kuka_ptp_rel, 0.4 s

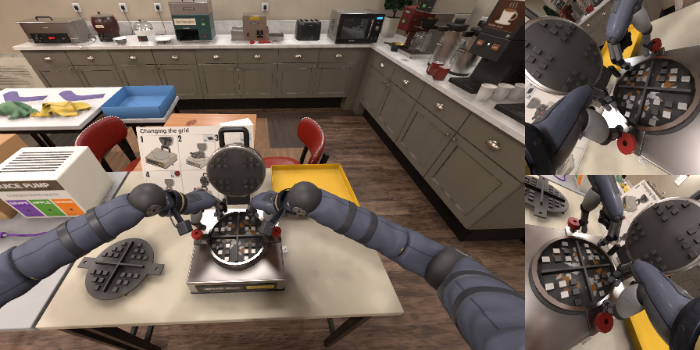R joints 44 31 -59 111 40 -67 22, 496 -25 920, 3 4 -100, 73 69 4, 37, tips 15 24 123, 24 76 125, 6 76 125, -10 40 66, -21 39 59. L joints 47 49 -61 111 57 -55 9, 508 133 920, 3 -3 -100, -69 72 -4, 38, tips 16 -24 124, 24 -76 126, 7 -76 125, -10 -40 66, -21 -39 60. Torso joints 749. Base. Camera 134 -5 1464, 72 -5 -69, -6 -100 0

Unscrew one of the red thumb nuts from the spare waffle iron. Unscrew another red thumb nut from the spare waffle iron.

R: PTP_REL {A1 -2.51, A2 4.11, A3 0.62, A4 5.23, A5 -0.40, A6 0.06, A7 1.17}
R: GRIP(44.1)
R: SET_thumb({thumb_x -2.2, thumb_y -8.5, thumb_z 1.2})
L: PTP_REL {A1 -1.72, A2 4.44, A3 0.80, A4 2.85, A5 1.58, A6 1.45, A7 -0.97}
L: GRIP(43.4)
L: SET_thumb({thumb_x -1.3, thumb_y 3.8, thumb_z 0.2})
SET_base({forward 0.0, left 0.0, turn_left 0.05})
